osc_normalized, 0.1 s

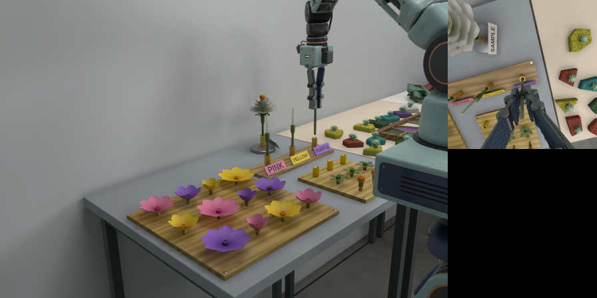R 574 -303 163, -1 0 -100, 0 -100 0, 12. Base. Camera -254 817 475, 71 -62 -32, -67 -75 -4

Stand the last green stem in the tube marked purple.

[0.000, 0.001, -0.019, 0.009, -0.011, 0.000, 0.88, 0.000, 0.000, 0.000]
